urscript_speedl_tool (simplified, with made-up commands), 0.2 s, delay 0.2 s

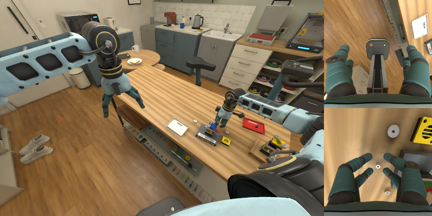R 361 570 426, 0 100 0, -45 0 -89, 22, tips 19 -19 131, 19 19 131, -19 19 131, -19 -19 131. L -143 295 297, 0 100 0, 94 0 35, 112, tips 19 66 131, 19 -66 131, -19 -66 131, -19 66 131. Base. Camera 607, 0 71 70, 100 0 0

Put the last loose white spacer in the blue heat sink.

right: speedl(in_tool([0.000, 0.000, 0.000, 0.00, 0.00, 0.00]), a=5)
right: rq_move(205)
right: set_thumb([0.000, 0.000, 0.000])
right: set_index([0.000, 0.000, 0.000])
right: set_middle([0.000, 0.000, 0.000])
right: set_ring([0.000, 0.000, 0.000])
left: speedl(in_tool([0.000, 0.000, 0.000, 0.00, 0.00, 0.00]), a=5)
left: rq_move(0)
left: set_thumb([0.000, 0.000, 0.000])
left: set_index([0.000, 0.000, 0.000])
left: set_middle([0.000, 0.000, 0.000])
left: set_ring([0.000, 0.000, 0.000])
set_base([0.000, 0.000, 0.00])
